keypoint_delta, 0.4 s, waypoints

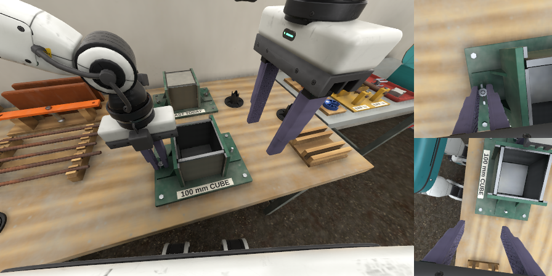R 107 193 179, 0 100 0, -25 0 97, 70. L -127 336 193, 0 100 0, 97 0 25, 15. Base. Head -3 50. Camera 1176, 0 77 64, 100 0 0

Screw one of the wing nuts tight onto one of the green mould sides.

R500500500500500500500500500 L500502500525500507475500493
